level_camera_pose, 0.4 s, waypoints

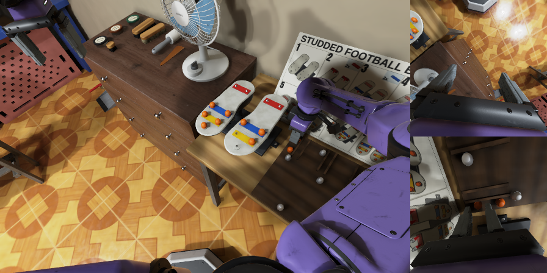R 241 646 408, 0 100 0, -65 0 -76, 31. L -383 264 442, 0 100 0, -100 0 -10, 94. Base. Camera 681, -10 83 55, 99 13 0
R560661352500600500435500424031 L404566361500600500400500490094 B500500500

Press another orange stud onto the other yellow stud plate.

R560665352500600500435500424031 L404566360
